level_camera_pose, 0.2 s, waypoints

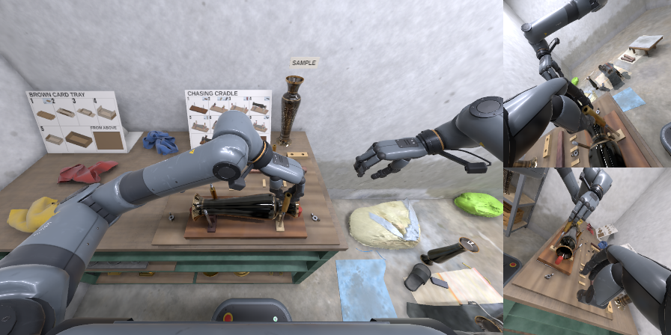R 353 383 332, -23 97 4, -96 -23 17, 30, tips 16 24 123, 26 71 124, 6 70 125, -13 40 67. L 90 372 243, 11 99 -3, -99 11 -1, 2, tips 16 -37 124, 25 -62 125, 6 -48 123, -14 -43 56. Base. Head 0 47. Camera 602, 0 73 68, 100 0 0
R588596333477597504404477517030t500500500i500500500m500500500r500500500 L523593311511599497401511499002t500500500i500500500m500500500r500500500 B500500500 E500500

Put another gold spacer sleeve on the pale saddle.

L523594311511599497401511499000t504482494i499518493
